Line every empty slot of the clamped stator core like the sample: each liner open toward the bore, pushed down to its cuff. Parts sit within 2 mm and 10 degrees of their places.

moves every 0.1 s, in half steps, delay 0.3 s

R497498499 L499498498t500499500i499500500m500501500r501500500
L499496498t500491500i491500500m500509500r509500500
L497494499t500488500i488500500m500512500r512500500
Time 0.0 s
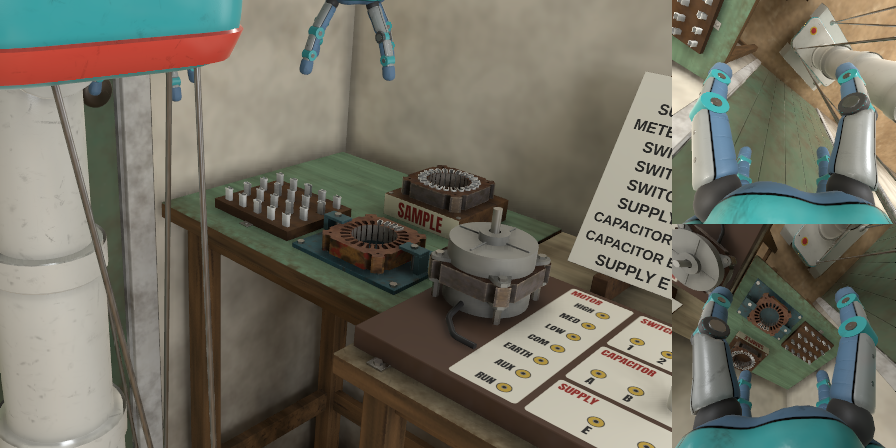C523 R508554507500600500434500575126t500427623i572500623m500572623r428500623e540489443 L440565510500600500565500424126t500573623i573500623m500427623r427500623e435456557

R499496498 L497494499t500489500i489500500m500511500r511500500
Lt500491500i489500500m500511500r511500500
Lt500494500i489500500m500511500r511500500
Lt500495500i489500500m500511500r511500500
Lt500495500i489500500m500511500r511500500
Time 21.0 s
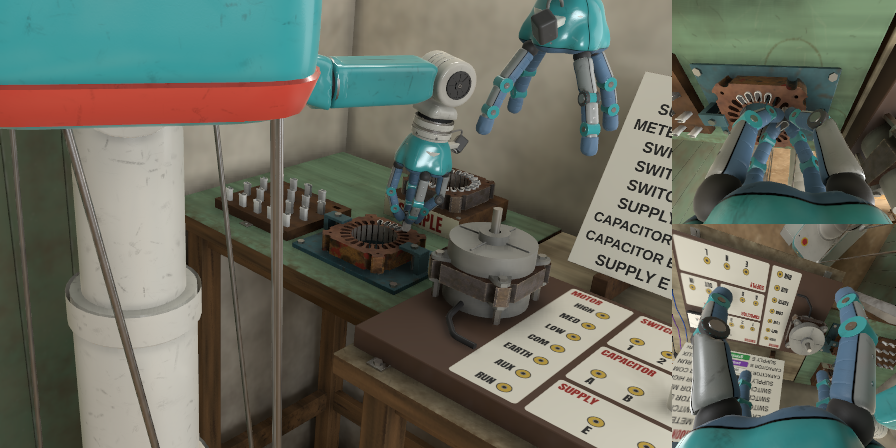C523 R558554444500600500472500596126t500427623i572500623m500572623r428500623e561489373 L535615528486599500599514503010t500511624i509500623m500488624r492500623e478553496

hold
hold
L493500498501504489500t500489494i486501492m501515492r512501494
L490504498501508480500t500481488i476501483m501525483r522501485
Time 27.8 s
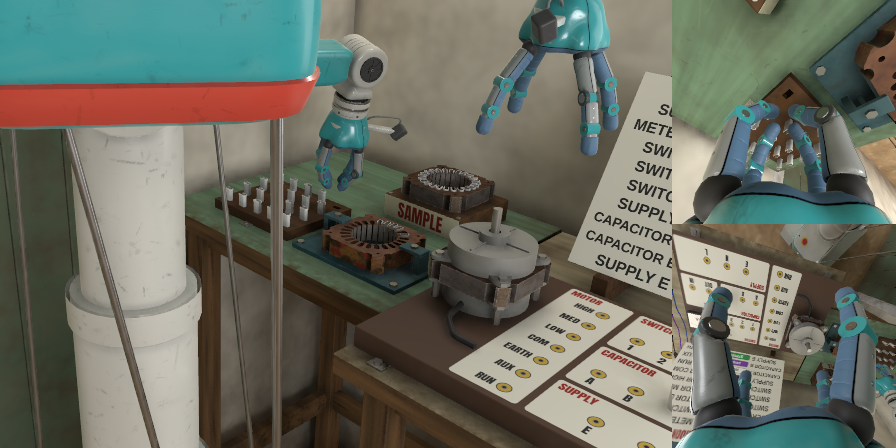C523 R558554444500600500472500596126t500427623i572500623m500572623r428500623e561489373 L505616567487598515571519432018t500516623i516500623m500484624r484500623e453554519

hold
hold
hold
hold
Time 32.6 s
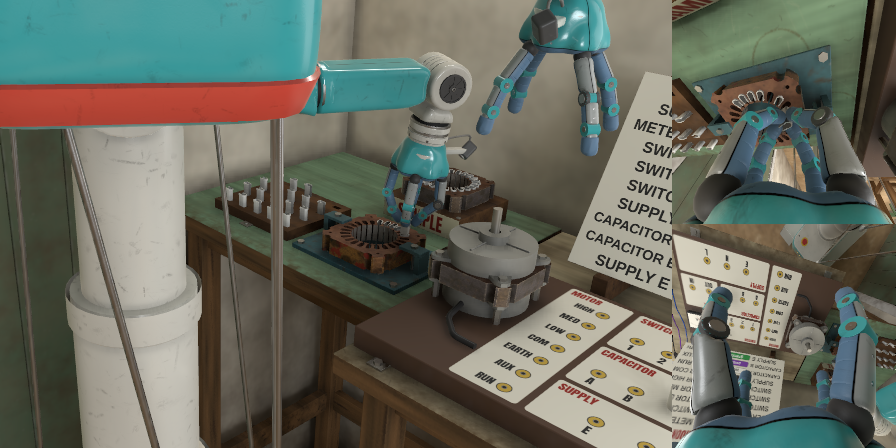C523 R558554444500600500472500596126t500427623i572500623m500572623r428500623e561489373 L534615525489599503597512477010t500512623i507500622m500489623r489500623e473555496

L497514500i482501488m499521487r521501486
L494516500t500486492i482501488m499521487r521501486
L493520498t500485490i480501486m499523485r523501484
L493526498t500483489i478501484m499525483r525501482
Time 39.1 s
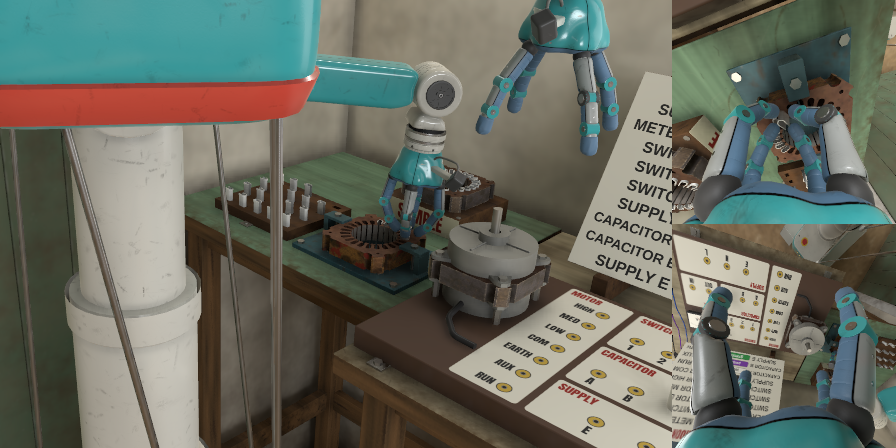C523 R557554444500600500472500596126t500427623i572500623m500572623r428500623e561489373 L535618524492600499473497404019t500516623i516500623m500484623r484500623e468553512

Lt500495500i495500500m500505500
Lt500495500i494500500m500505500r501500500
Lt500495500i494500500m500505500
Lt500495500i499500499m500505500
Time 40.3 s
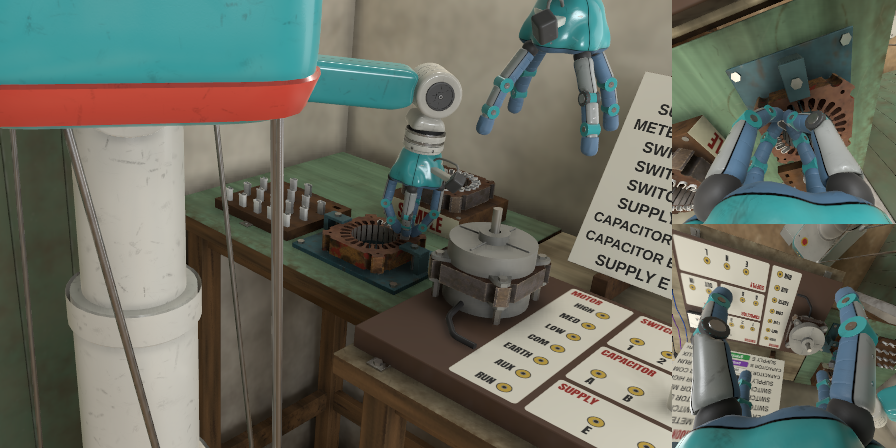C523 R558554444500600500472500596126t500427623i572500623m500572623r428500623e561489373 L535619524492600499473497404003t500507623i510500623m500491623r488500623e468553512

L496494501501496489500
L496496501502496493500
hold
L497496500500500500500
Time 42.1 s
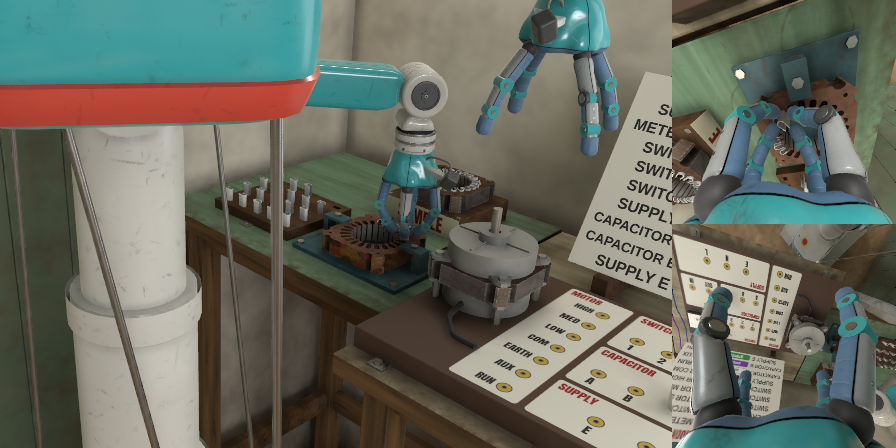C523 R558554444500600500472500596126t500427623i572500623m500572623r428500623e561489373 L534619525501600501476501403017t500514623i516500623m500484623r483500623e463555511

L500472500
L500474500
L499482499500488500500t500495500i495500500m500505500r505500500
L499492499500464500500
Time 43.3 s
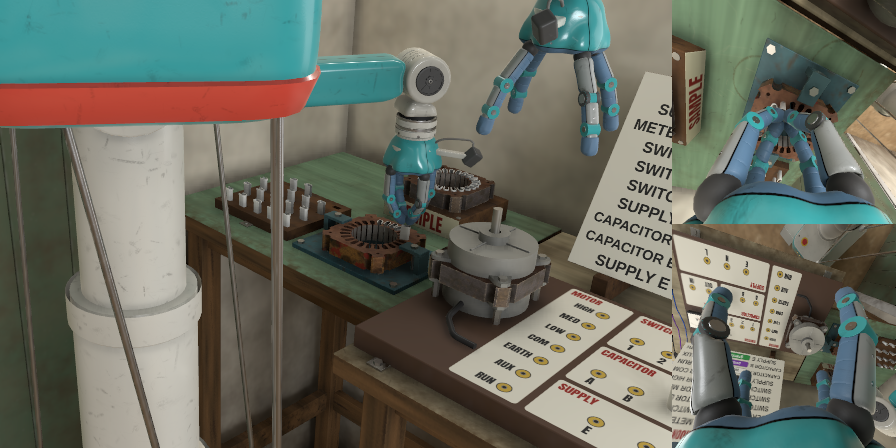C523 R558554444500600500472500596126t500427623i572500623m500572623r428500623e561489373 L534614525501600501547500412002t500507624i508500624m500492624r491500624e464557503

L496512498r508500496
L494516497i492500496
L494524497i492500496
L494530497
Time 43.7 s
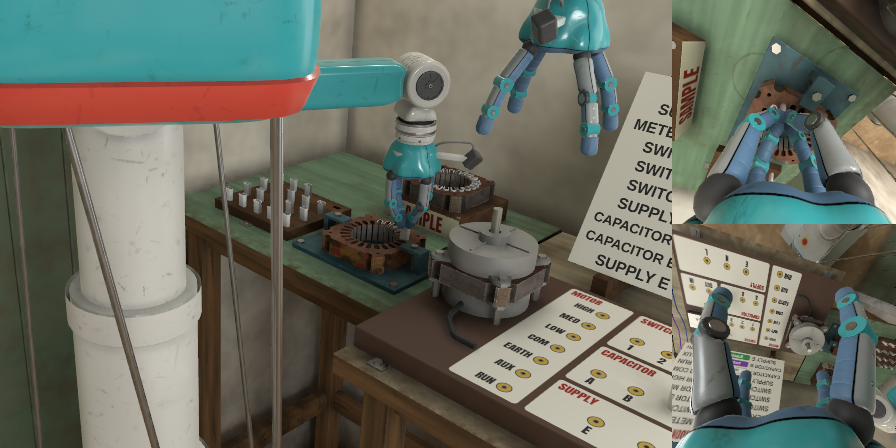C523 R558554444500600500472500596126t500427623i572500623m500572623r428500623e561489373 L534615525501600501552500415000t500507624i506500624m500493624r492500624e464557502

L494534497t500495497m500506497
L493538498i493500497
L493540498
L493542498i494500497m500505498
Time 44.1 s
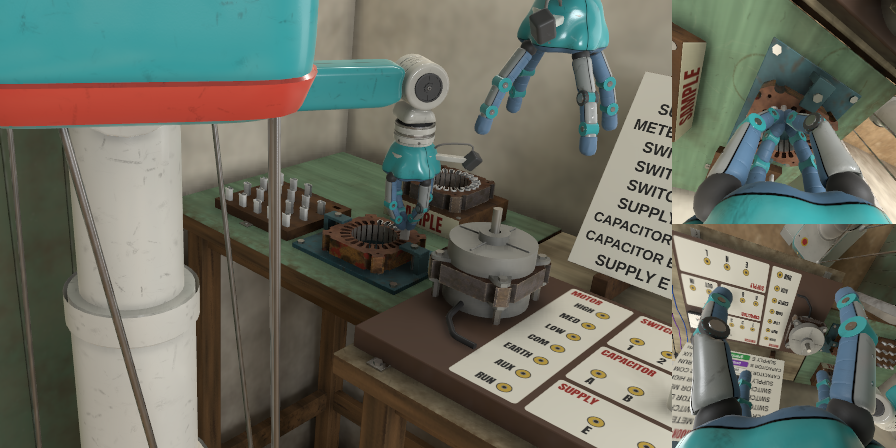C523 R557554444500600500472500596126t500427623i572500623m500572623r428500623e561489373 L534616525502600502552500414000t500507624i506500624m500494623r492500624e465557502

L493540498t500496497
L493536498
R503498503 L493530498m500504498
Li495500498
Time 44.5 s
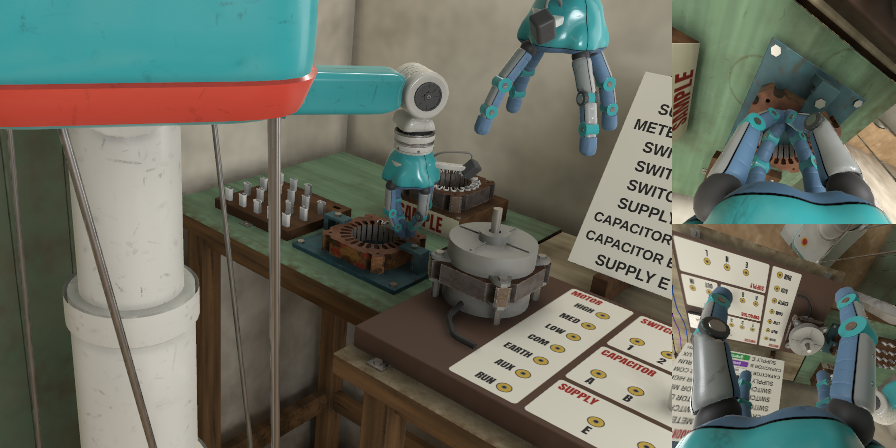C523 R557554444500600500472500596126t500427623i572500623m500572623r428500623e561489373 L534619525502600502552500414000t500507624i506500623m500494623r492500625e465557502

hold
Lt500496498i496500498m500503498
hold
L493520498t500497498
L496506498
L494488500t500498498i497500499m500501499r507500497
L493466504t500504499i504500500m500496500r501500498
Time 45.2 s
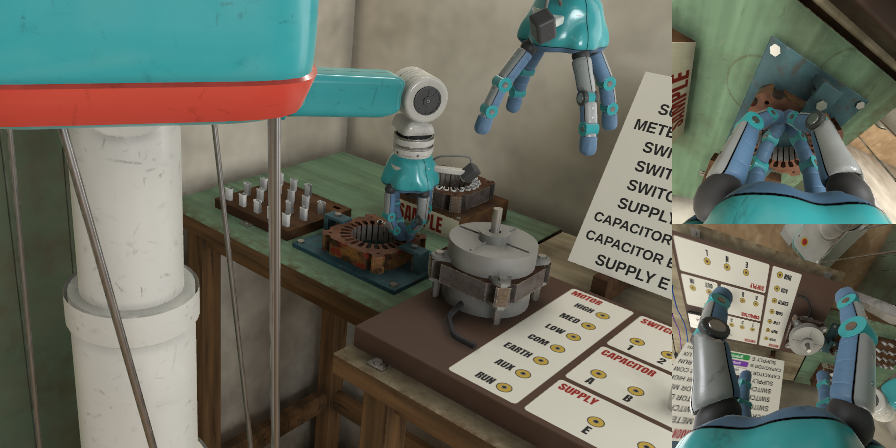C523 R557554444500600500472500596126t500427623i572500623m500572623r428500623e561489373 L534620525502600502552500414000t500507623i506500622m500494622r492500624e465557502

L485460519501498501500t500510500i510500500m500489501r494500499e485500516
L467478541503494503500t500511500i512500500m500488501r491500499
L450494567505490506500t500508501m500491501r492500500
L437498588507486507500i505500501
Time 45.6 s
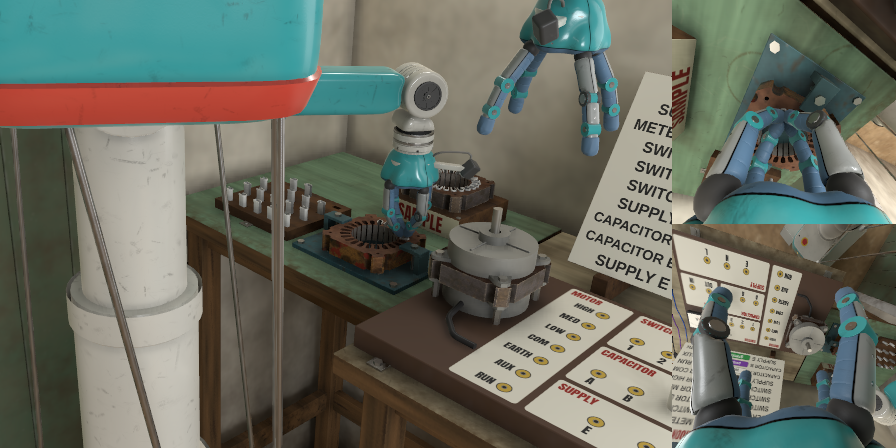C523 R558554444500600500472500596126t500427623i572500623m500572623r428500623e561489373 L533617525501600501552500414003t500508623i508500623m500492622r493500624e464557502

L428498602510486508500t500500501m500499500
L422498604510486508500t500499500i499500500m500501500
L423498606510484508500
L423500606510484508500
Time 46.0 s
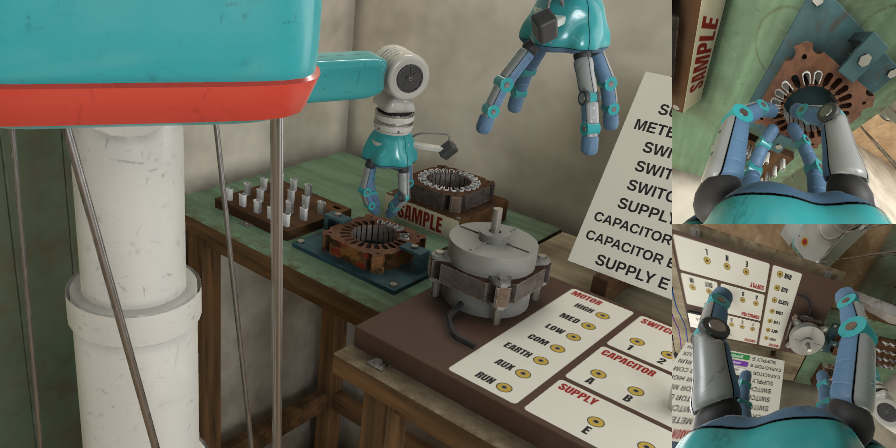C523 R558554444500600500472500596126t500427623i572500623m500572623r428500623e561489373 L524615538497600504558505419023t500518623i519500623m500481623r485500623e459557508

L429502597510486508500i499500500m500501500e474482546
L435506586510488508500t500499500i499500500
L450508564507490505500i499500500m500501500
L471504537504494502500i499500500m500501500
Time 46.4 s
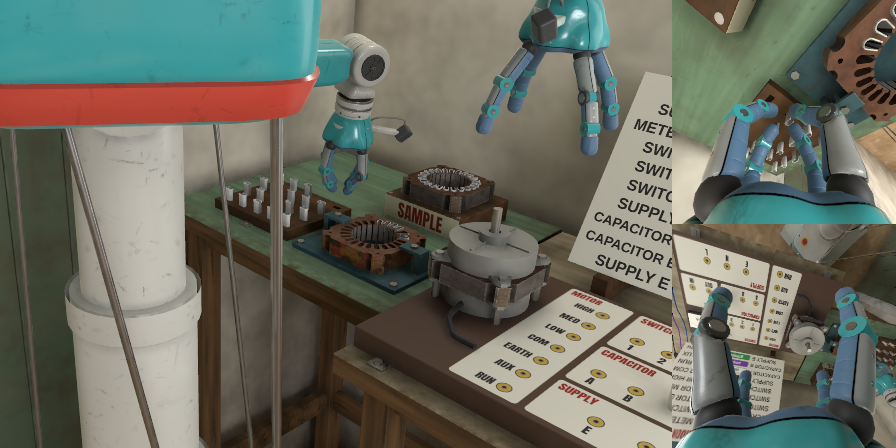C523 R558554444500600500472500596126t500427623i572500623m500572623r428500623e561489373 L507615562490599511566514426022t500517623i518500623m500482623r484500623e451555517

L488500516i499500500
hold
hold
L499498499
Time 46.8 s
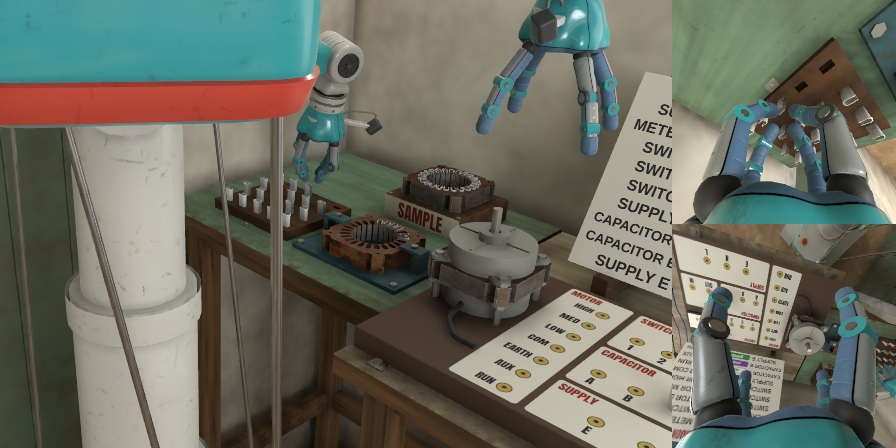C523 R558554444500600500472500596126t500427623i572500623m500572623r428500623e561489373 L497617576486598514571520432020t500516623i517500623m500483623r484500623e448552523

hold
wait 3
L497516503501500501500
L497532506503500500500
L498530504
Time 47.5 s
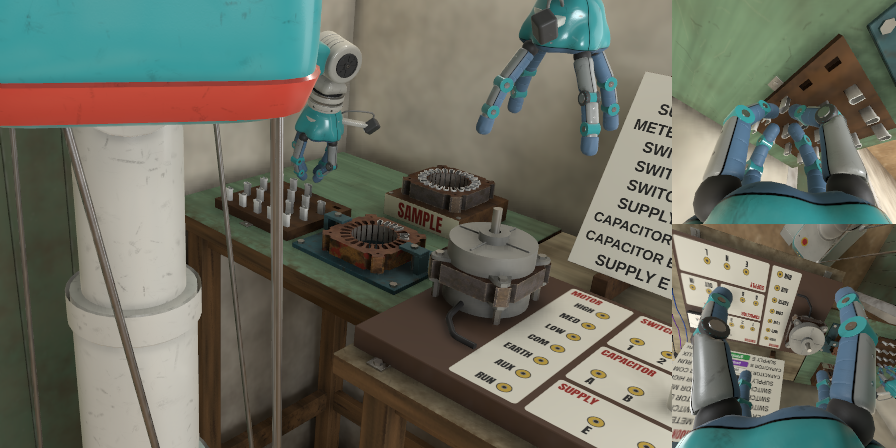C523 R558554444500600500472500596126t500427623i572500623m500572623r428500623e561489373 L496617577486598515571521432020t500516623i517500623m500483623r484500623e448552524

L499518501t500496500i496500500m500504500r504500500
L499508499t500495500i495500500m500505500r505500500
Li495500500
Lt500495500i495500500m500505500r505500500
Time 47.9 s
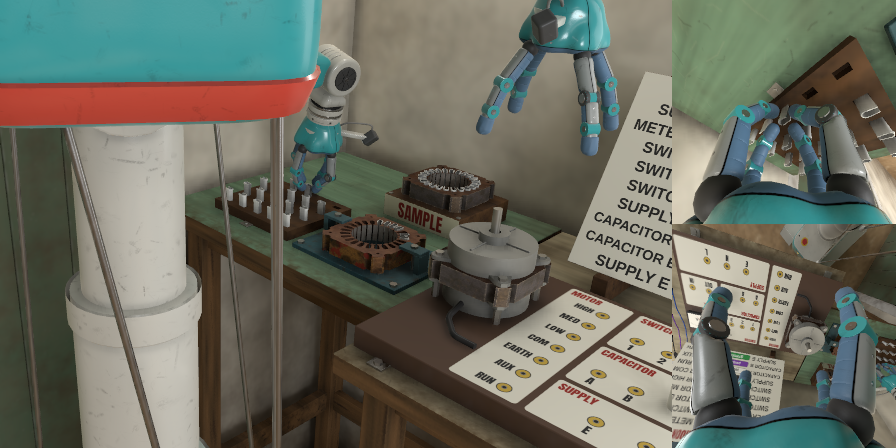C523 R558554444500600500472500596126t500427623i572500623m500572623r428500623e561489373 L496623578486598516571521432020t500516623i516500623m500483623r484500623e450552523

Lt500501500i495500500m500501500r505500500
Lt500501500i495500500r505500500
Li494500500r506500500
Lt500498499i498500499m500503499r502500499
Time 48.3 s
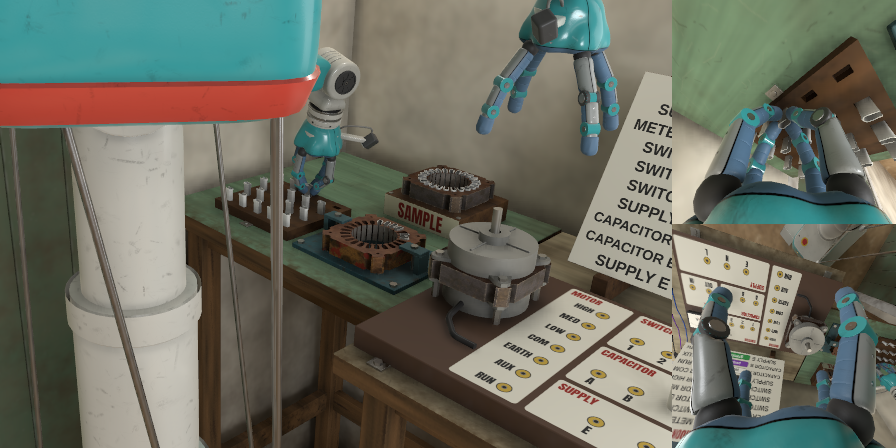C523 R558554444500600500472500596126t500427623i572500623m500572623r428500623e561489373 L496623578486598516571521432012t500512624i511500623m500487624r489500623e450552523

Lt500495498i494500496m500508497r506500496
hold
Lm500506497
L499494501
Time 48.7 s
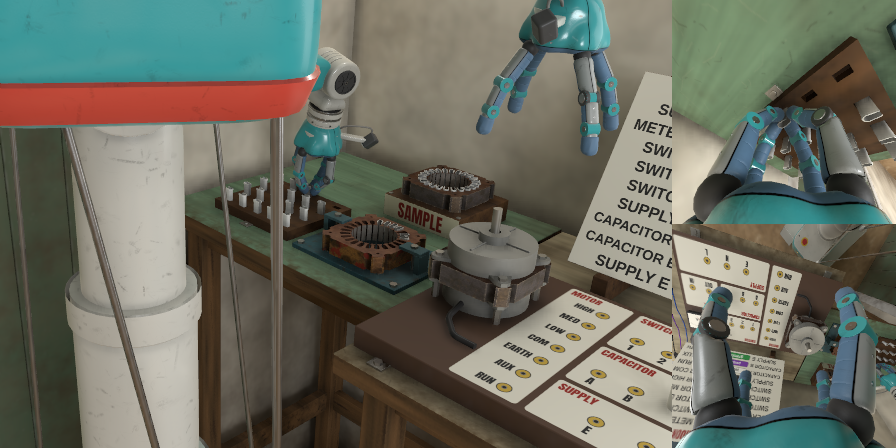C523 R558554444500600500472500596126t500427623i572500623m500572623r428500623e561489373 L496623578486598516571521432013t500513623i509500624m500487624r491500624e450552523

L499486501
L500470500
L500454500
L503448494500504500500
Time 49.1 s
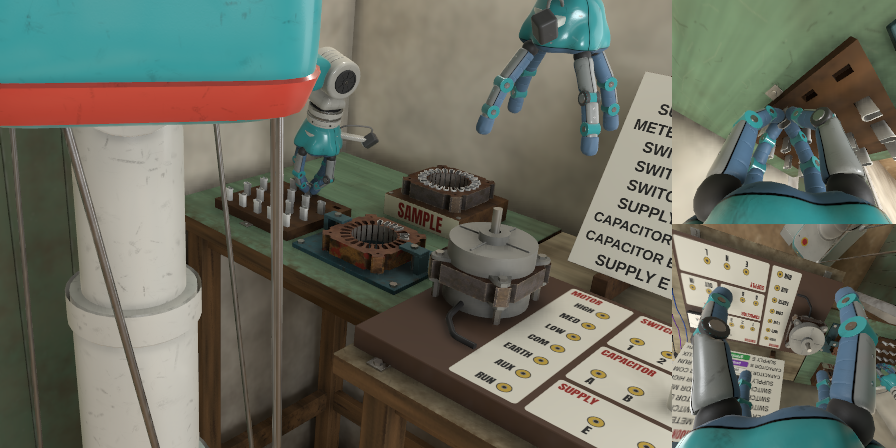C523 R558554444500600500472500596126t500427623i572500623m500572623r428500623e561489373 L496623578486598516571521432010t500512623i509500623m500488623r491500623e450552523

L508450485499508501500
L523468463496520501500
L541488441494534500500i496500498r505500498
L553498422493546498500
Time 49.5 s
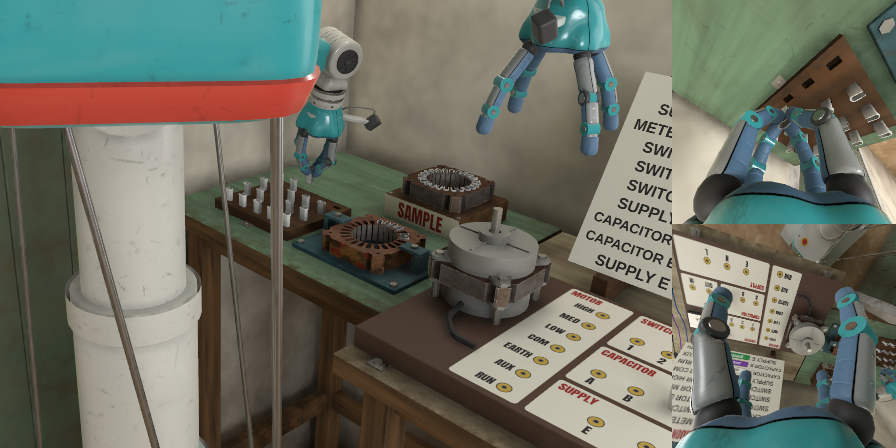C523 R558554444500600500472500596126t500427623i572500623m500572623r428500623e561489373 L497614577486598516569521431010t500512623i509500623m500488623r491500623e448552524

L561498412493552498500e505510482
L561498406493554498500e509508483
L561496409494554497500e515506484
L556496419496550498500
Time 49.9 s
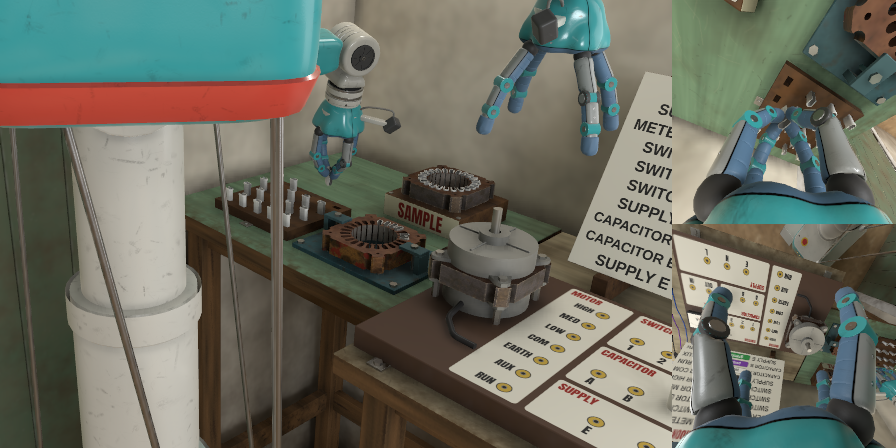C523 R558554444500600500472500596126t500427623i572500623m500572623r428500623e561489373 L506611563491598515548518414010t500512623i509500623m500488623r491500623e448554520

L547498430496542498500
L530502453499526499500
L514508477499514499500
L505510490
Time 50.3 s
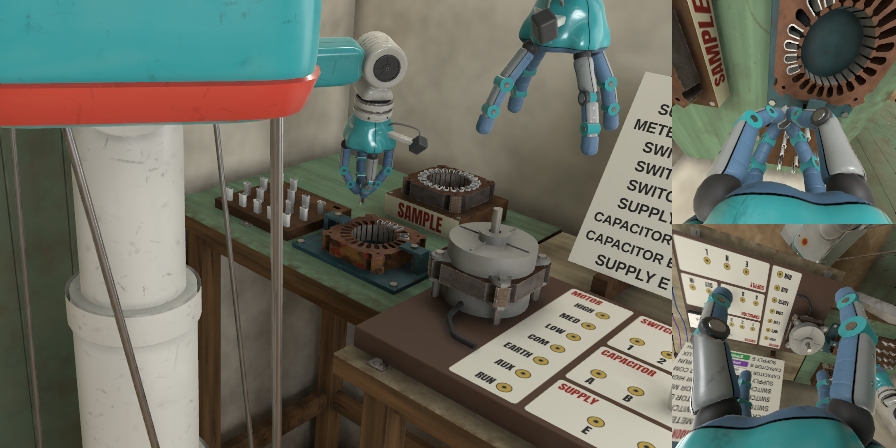C523 R558554444500600500472500596126t500427623i572500623m500572623r428500623e561489373 L519611544497599514512515402010t500512623i509500623m500488623r491500623e450555517

L500508497
hold
hold
hold
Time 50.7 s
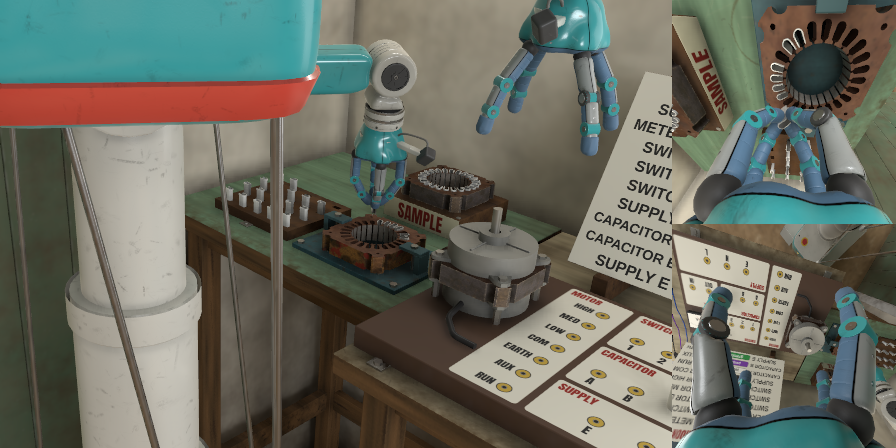C523 R558554444500600500472500596126t500427623i572500623m500572623r428500623e561489373 L522614540499599514502514401010t500512623i509500623m500488623r491500623e453555515

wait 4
L497504500490502501500t500492496i491500495m500511494r510500495
L496508498482504501500t500487492i483500490m500519489r517500489
L499506499486502499500t500483490i478500486m500523485r522500485
L500504500t500484490m500523485
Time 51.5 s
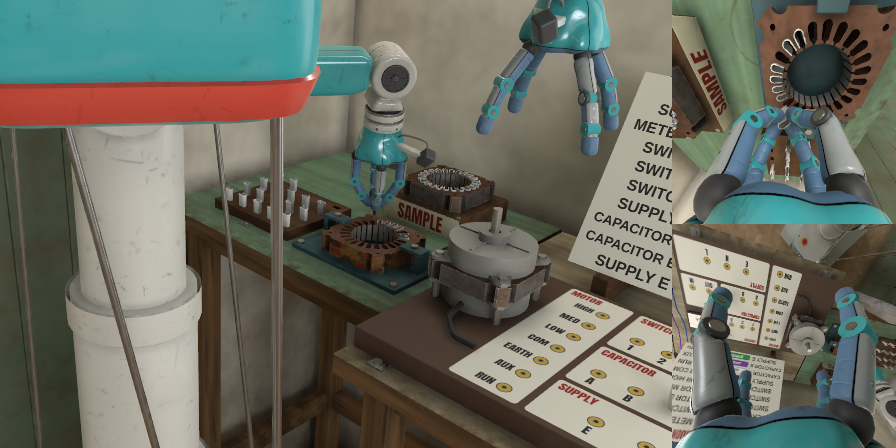C523 R558554444500600500472500596126t500427623i572500623m500572623r428500623e561489373 L522614539499599511502511401010t500512623i509500623m500488623r492500623e453555515

L499504499
L499506499
L496514498
L496518498
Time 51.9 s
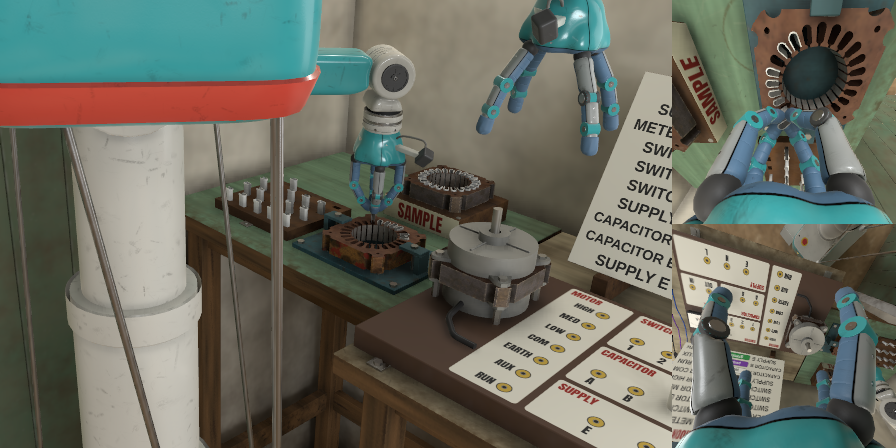C523 R558554444500600500472500596126t500427623i572500623m500572623r428500623e561489373 L522616539499600505501505400008t500511622i508500623m500489623r493500623e454555516

L494522497t500484490i478500485m500525483r522500485
L493526498t500482488i475500482m500527480r524500482
L493524498t500480486i473500480m500529478r527500480
Li471500476m500530477r529500476
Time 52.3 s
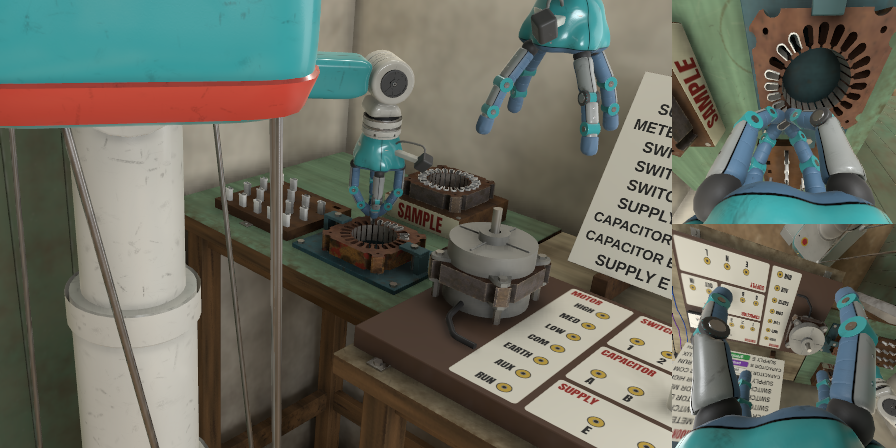C523 R557554444500600500472500596126t500427623i572500623m500572623r428500623e561489373 L522618539500600505501505400008t500510622i508500623m500489623r493500622e454555515

hold
hold
hold
hold
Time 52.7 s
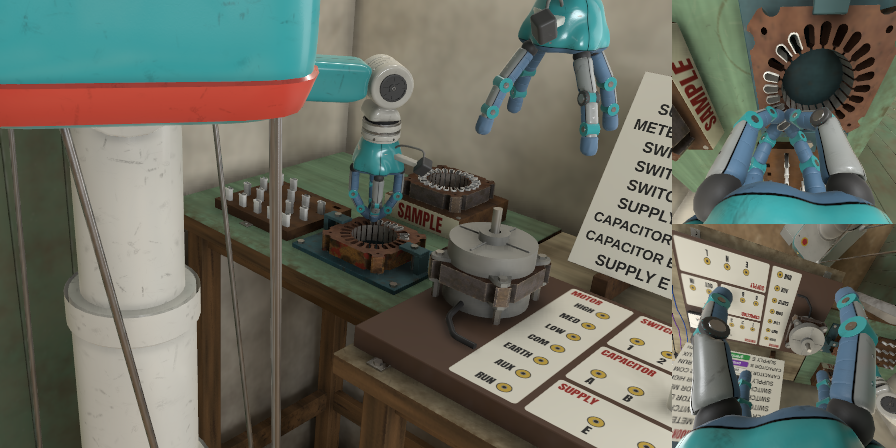C523 R557554444500600500472500596126t500427623i572500623m500572623r428500623e561489373 L522619539500600505501505400007t500510622i507500622m500489622r493500622e454555515

hold
L497504500t500489494i484500490m500517490r516500490
L499498501t500500499i499500500m500501500r501500500
L500496500t500501500i501500500m500499500r499500500
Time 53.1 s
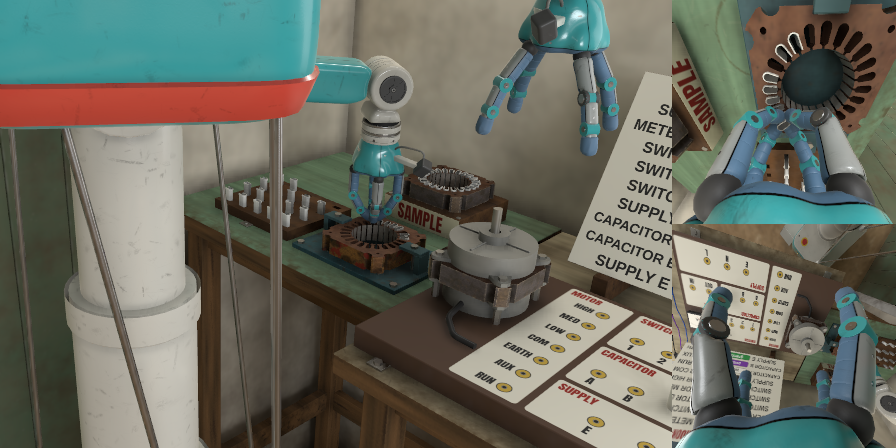C523 R557554444500600500472500596126t500427623i572500623m500572623r428500623e561489373 L522620539500600505501505400007t500510622i507500622m500489622r493500622e454555515

L500494500t500502500i502500500m500498500r498500500
L499482499499500499500t500502499i502500499m500498499r498500499
L497468500496500498500m500498499
L497468500496498498500t500501500i501500499
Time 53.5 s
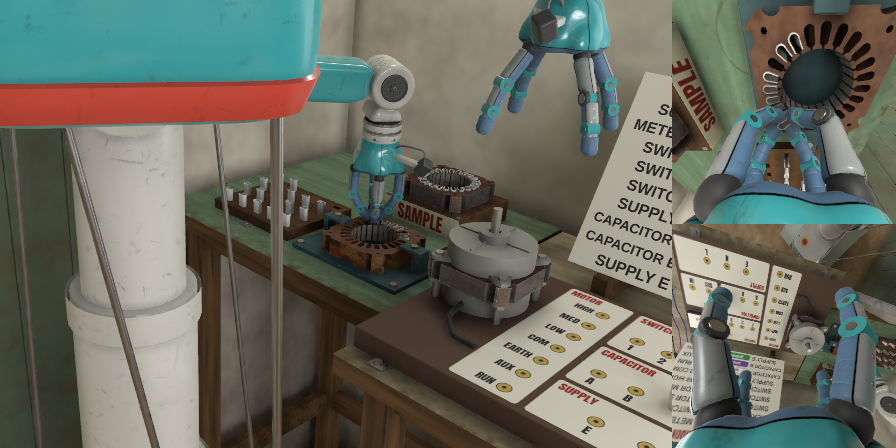C523 R558554444500600500472500596126t500427623i572500623m500572623r428500623e561489373 L522619539499600505501505400012t500512622i509500623m500487623r491500623e454555515

L500476500496494498500t500498502i497500501m500503501r503500501
L500486500497474497500t500498502m500503501
L499494499499452499500t500497501
L496498498500430500500t500495500i495500500m500505500r505500500
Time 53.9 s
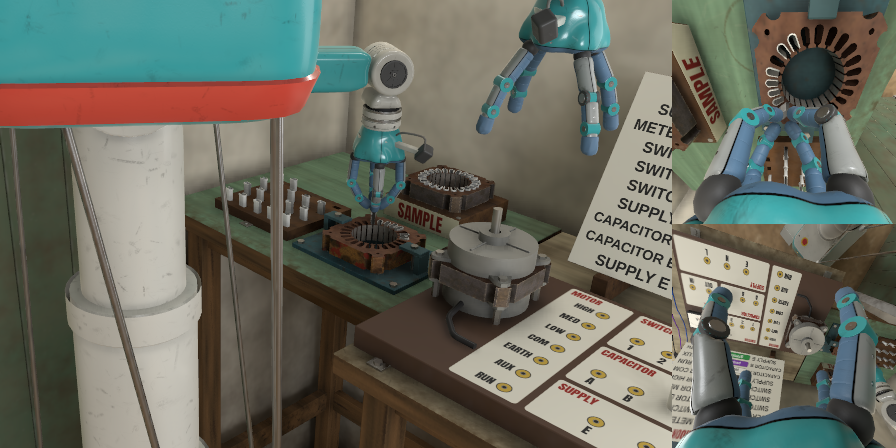C523 R558554444500600500472500596126t500427623i572500623m500572623r428500623e561489373 L522614539500600502502502400015t500514622i511500622m500486622r490500622e453555516

L499500499500416500500t500495500i494500500m500505500r506500500
L500502500500422500500t500495500m500505500
L499504499500438500500t500494499i496500499m500506499r504500499e509506478
L499504499500466500500t500493499m500507499
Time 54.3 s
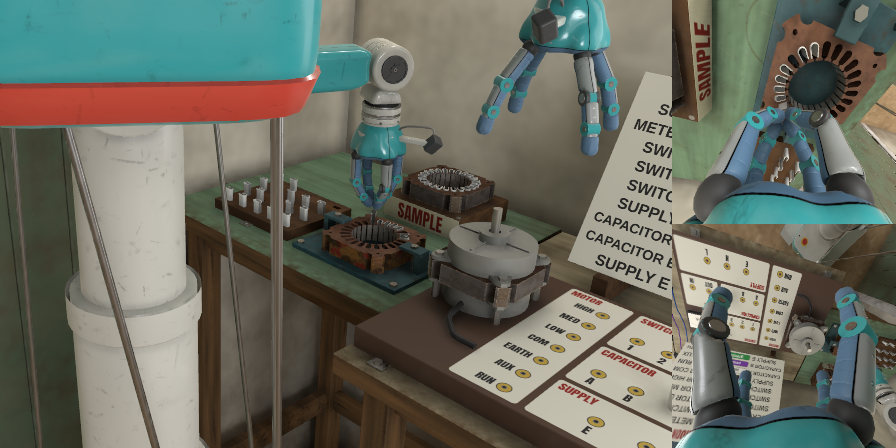C523 R558554444500600500472500596126t500427623i572500623m500572623r428500623e561489373 L522613539501600501541501409008t500510623i507500624m500489623r493500624e454556512

L497504500500488500500t500494497i491500495m500508496r509500495
L499508499t500493496m500509495
L497512497m500508495
L496514498m500508496
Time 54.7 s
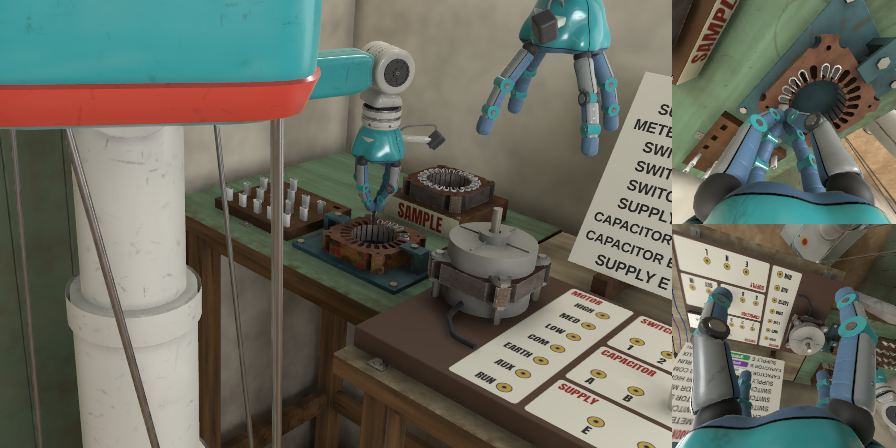C523 R558554444500600500472500596126t500427623i572500623m500572623r428500623e561489373 L522615539500600501572500431004t500508625i506500625m500491625r494500625e457558506

L496520498
L496526498
L494530497r507500496
L494532497t500494497
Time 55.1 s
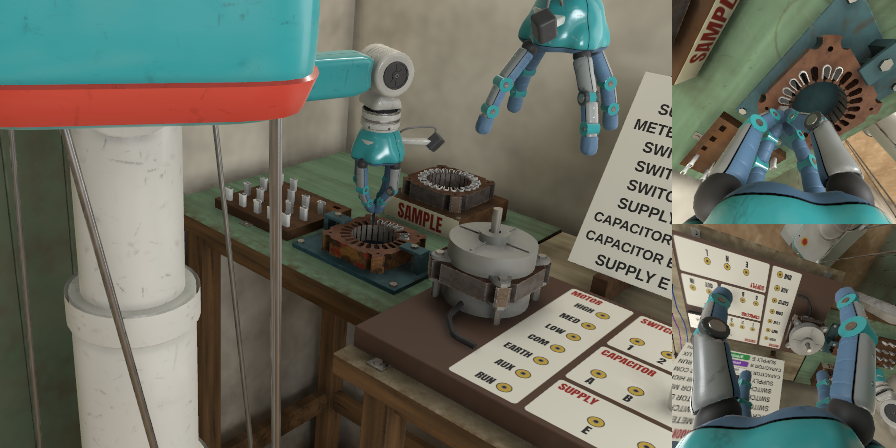C523 R557554444500600500472500596126t500427623i572500623m500572623r428500623e561489373 L522616539501600502572500431003t500508624i505500624m500492624r495500624e457558506

L496532498i493500496
L496532498
L494530497
L494528497
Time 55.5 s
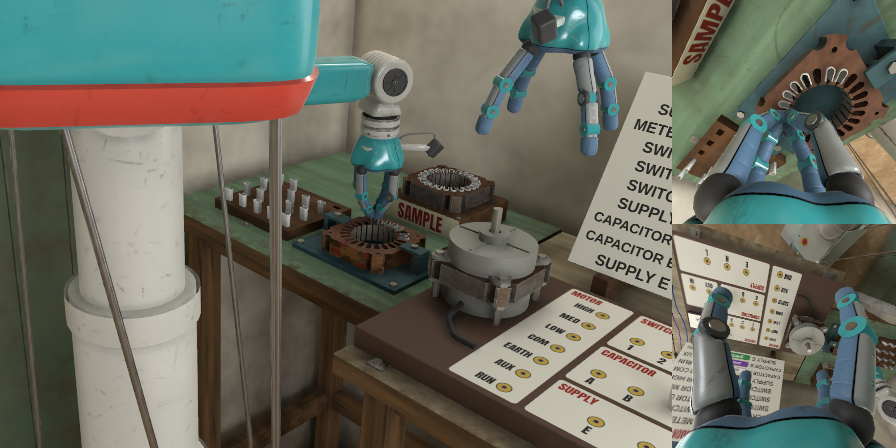C523 R557554444500600500472500596126t500427623i572500623m500572623r428500623e561489373 L522618539501600502572500431003t500508624i505500624m500492624r495500624e457558506

L494530497t500481487i474500481m500527480r526500481
Lt500470472i453500458m500541456r547500458
Lt500465461i448500439m500544439r552500439
L494530497t500467465i450500444m500543444r550500444
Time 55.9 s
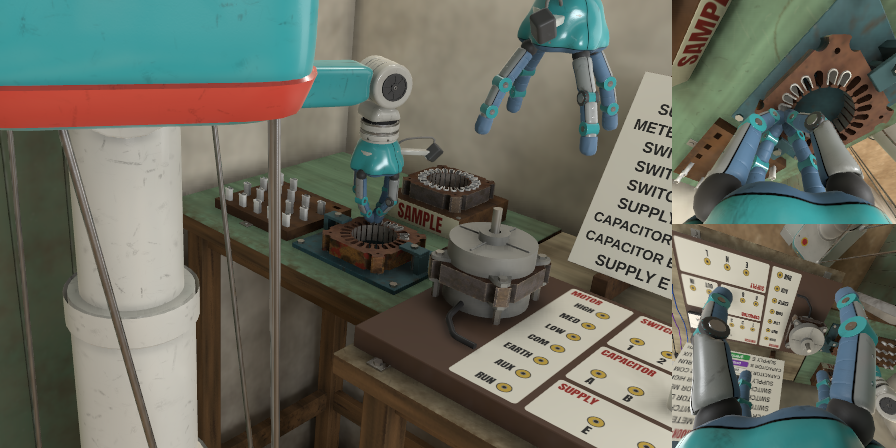C523 R557554443500600500472500596126t500427623i572500623m500572623r428500623e561489373 L522620539502600502572500431002t500507624i505500623m500492624r495500623e458558506

Lt500472473i460500452m500538457r541500452
Lt500478480i468500461m500532468r532500461
Lt500484486i474500472m500526478r526500472
Lt500490492i482500483m500518487r517500483
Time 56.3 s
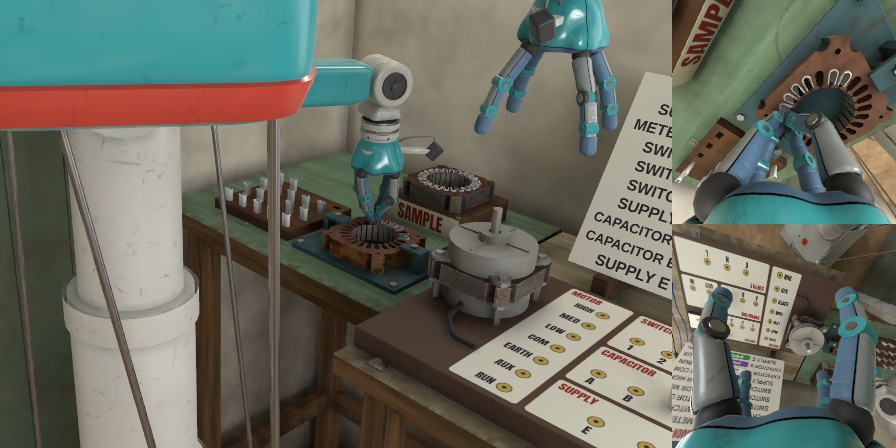C523 R557554443500600500472500596126t500427623i572500623m500572623r428500623e561489373 L522619540502600502572500431000t500505622i503500626m500494623r497500626e458558506

L493528493t500496497i492500494m500508495r508500494
Lt500500499i499500499m500502499r502500499
L493526493t500507501i506500502m500496502r494500502
Lt500505501i504500502r495500502
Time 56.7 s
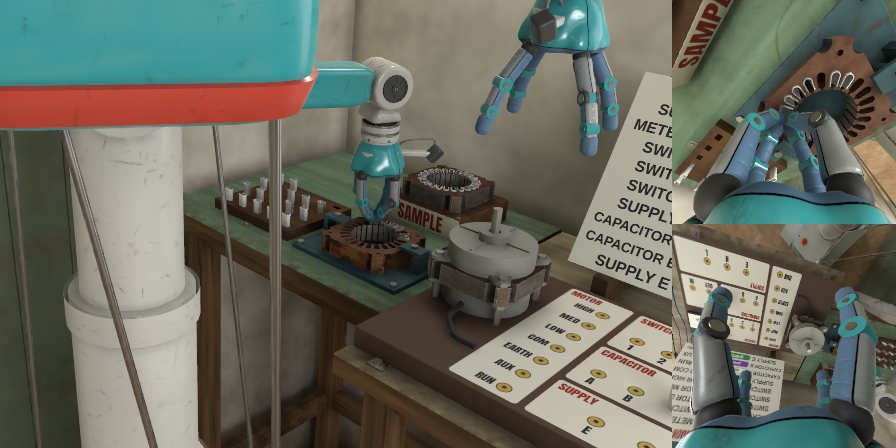C523 R557554444500600500472500596126t500427623i572500623m500572623r428500623e561489373 L523620540502600502572500431000t500507621i504500621m500494621r495500621e458558506

L492526494t500505501i505500502m500496502
Lt500504502
L492522494i503500503m500497503
L492510494r497500503
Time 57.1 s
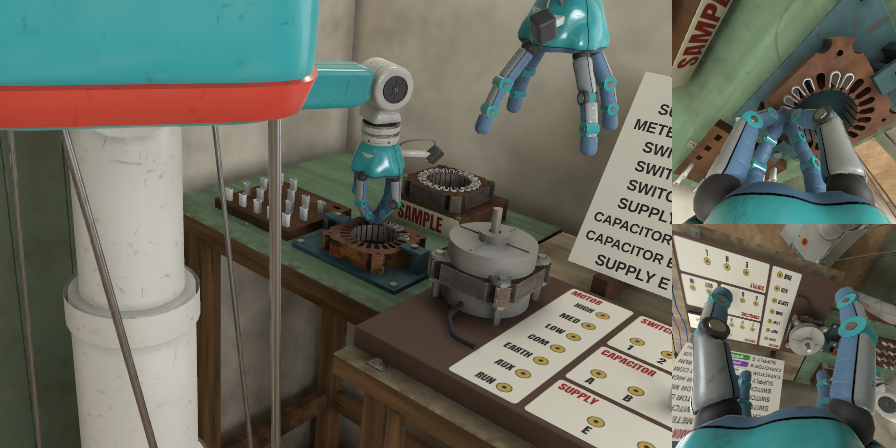C523 R557554444500600500472500596126t500427623i572500623m500572623r428500623e561489373 L523621540502600502572500431005t500511620i506500621m500492621r495500620e458558506

L492496497t500507503i504500503m500496503r493500503
L492478500i505500502m500496502r493500502
L490462509i508500501m500495500r492500501
L475468531503500503500t500501500i508500500m500494500r493500500
L455486557505500506500i507500500
L437496588510500508500i504500500m500497500
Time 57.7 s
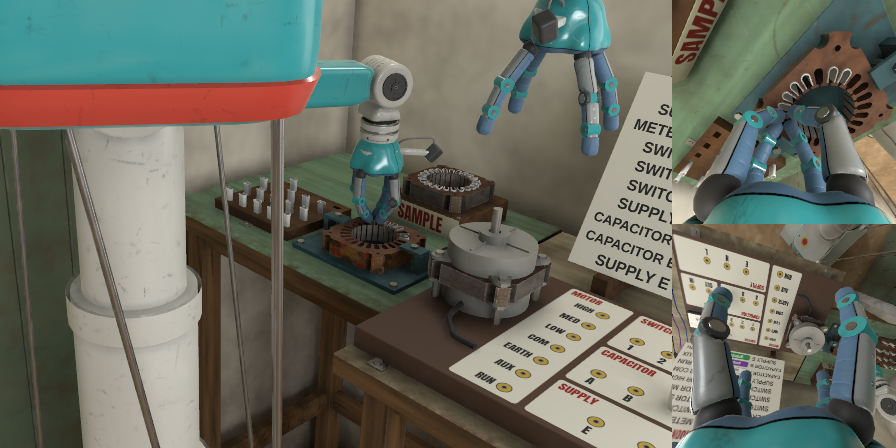C523 R558554444500600500472500596126t500427623i572500623m500572623r428500623e561489373 L522619539501600501572500431014t500516623i509500623m500489623r490500623e457558506

L423498606511500509500r499500500
L417500614511500512500e465480559
L416500612511500512500t500499500m500501500e469476558
L423504603511500512500e477476549
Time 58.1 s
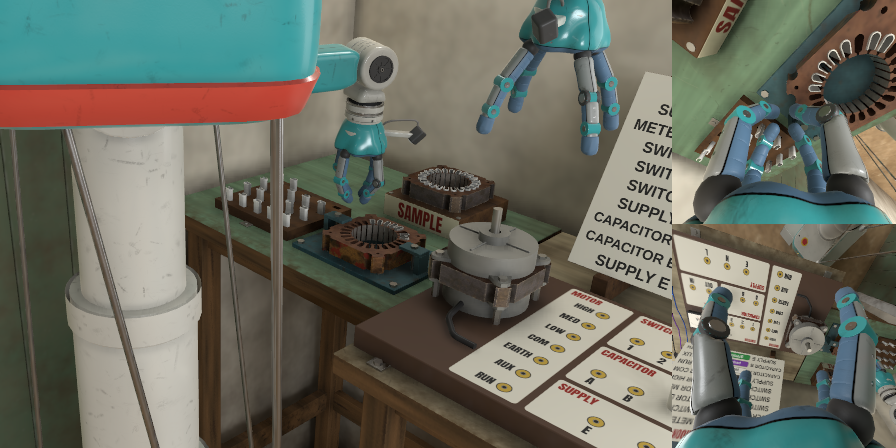C523 R558554444500600500472500596126t500427623i572500623m500572623r428500623e561489373 L513615551497600505572506431020t500517623i516500623m500483623r483500623e453557511

L437506585508500509500i499500500
L459504556507500505500
L477502529
L491502508501500501500
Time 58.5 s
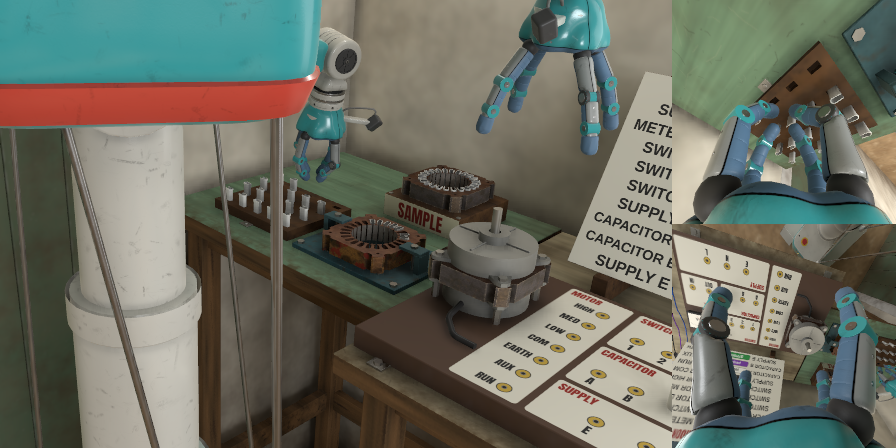C523 R558554444500600500472500596126t500427623i572500623m500572623r428500623e561489373 L496616575488598513571518432020t500517623i517500623m500484623r483500623e446552523

hold
hold
hold
hold
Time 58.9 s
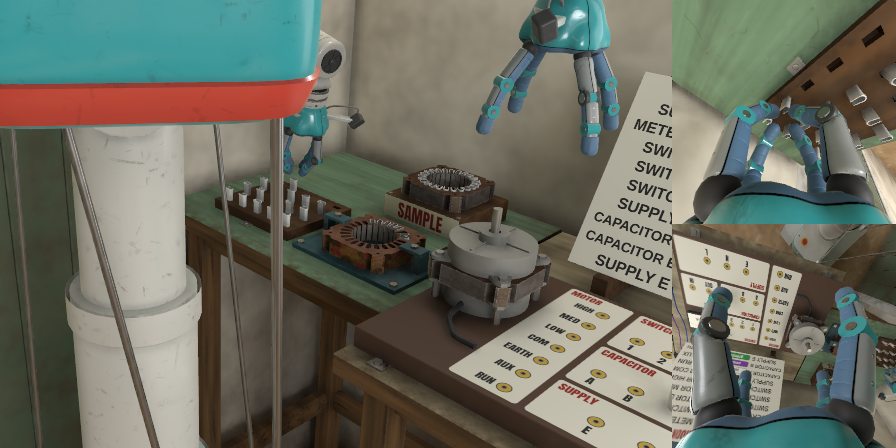C523 R558554444500600500472500596126t500427623i572500623m500572623r428500623e561489373 L490617583486598516571521432019t500516623i516500623m500484623r483500623e445550527

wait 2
L496514501
L494530503
L496530501
L499518501t500496500i495500500m500504500r504500500
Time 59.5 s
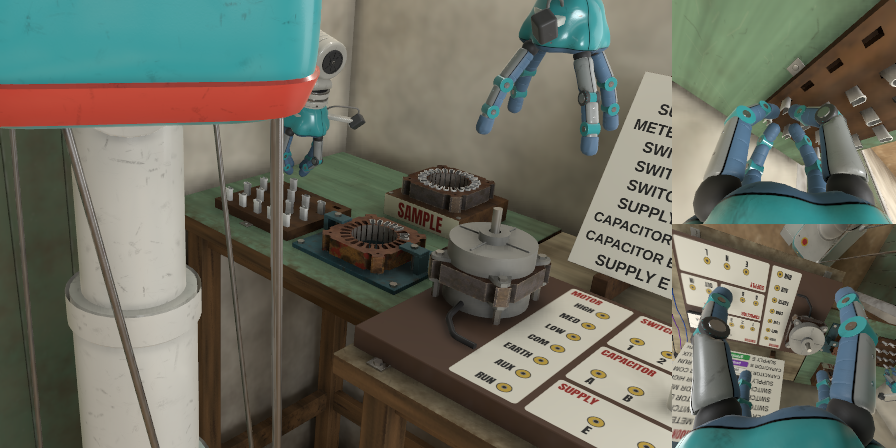C523 R558554444500600500472500596126t500427623i572500623m500572623r428500623e561489373 L490617583486598516571521433019t500516623i516500623m500484623r483500623e445550527

L499508499m500505500r505500500
Lt500496500i494500500m500505500
Lt500496500i494500500m500505500r505500500
Lt500501500i494500500m500501500r505500500
